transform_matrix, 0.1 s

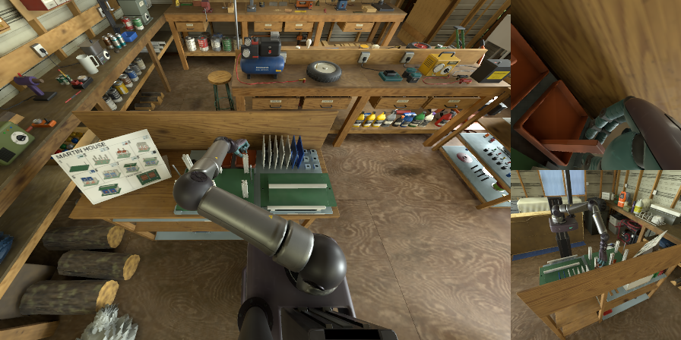R 628 220 134, -3 -42 -91, 100 -8 0, 17, tips 15 31 124, 24 63 125, 6 63 125, -10 40 66, -21 39 60. Base. Head 0 56. Camera 14 157 887, 56 0 -83, 0 -100 0
matrix: 0.070 0.997 -0.032 0.628 0.903 -0.077 -0.423 0.220 -0.424 0.001 -0.906 0.134; gripper: 0.017; thumb: 0.015 0.031 0.124; index: 0.024 0.063 0.125; middle: 0.006 0.063 0.125; ring: -0.010 0.040 0.066; little: -0.021 0.039 0.060
base: 0.000 0.000 0.000
head: 0.000 0.977

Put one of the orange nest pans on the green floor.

matrix: 0.071 0.997 -0.031 0.628 0.903 -0.077 -0.422 0.220 -0.423 0.002 -0.906 0.134; gripper: 0.010; thumb: 0.015 0.036 0.124; index: 0.024 0.058 0.125; middle: 0.006 0.058 0.125; little: -0.021 0.039 0.059
